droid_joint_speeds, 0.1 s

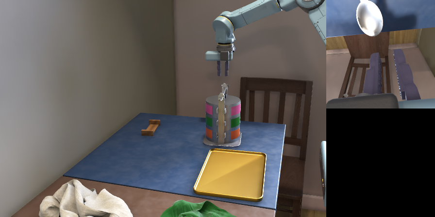R joints 45 33 33 85 -41 79 -128, 556 -228 229, 0 0 -100, 99 11 0, 17. Torso joints 464. Camera 290 1201 566, 34 -89 -32, -94 -34 -4

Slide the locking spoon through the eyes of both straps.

[-0.04, -0.11, -0.01, -0.28, -0.06, 0.42, -0.24, 0.21, 0.000]
